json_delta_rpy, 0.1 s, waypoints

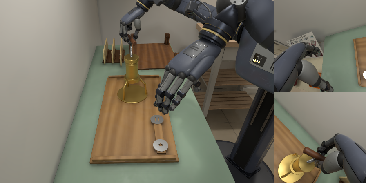R 489 -400 304, 0 0 -100, 97 -24 0, 7, tips 14 34 124, 23 55 125, 6 57 125, -10 42 56, -22 41 51. L 608 56 341, 0 0 -100, -100 0 0, 96, tips 15 12 123, 21 -106 124, 4 -106 125, -13 -107 122, -28 -104 102. Base. Camera 881 333 622, -41 -71 -58, -86 51 -1

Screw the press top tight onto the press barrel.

{"right": {"position": {"x": -0.8, "y": 0.4, "z": -7.4}, "rotation": {"roll": -0.1, "pitch": 0.0, "yaw": -0.2}, "grip": 0.00, "thumb": {"thumb_x": 1.9, "thumb_y": 11.3, "thumb_z": -3.4}, "index": {"index_x": -0.9, "index_y": -6.2, "index_z": -2.3}, "middle": {"middle_x": -0.6, "middle_y": -4.7, "middle_z": -2.3}, "ring": {"ring_x": 0.5, "ring_y": -1.2, "ring_z": 1.2}, "little": {"little_x": 0.8, "little_y": -1.3, "little_z": 1.3}}, "left": {"position": {"x": -0.4, "y": 0.3, "z": -0.1}}}
